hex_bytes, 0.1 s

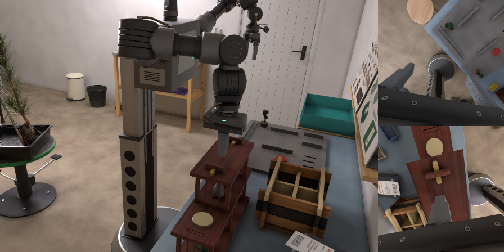R 114 424 792, 0 100 0, -92 0 40, 0. L 336 307 1662, 0 100 0, 18 0 -98, 110. Base. Camera 732, 2 40 92, 100 -4 0

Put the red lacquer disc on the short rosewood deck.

6E67B27D58077FC7DEA2E800800800800800800000800800800
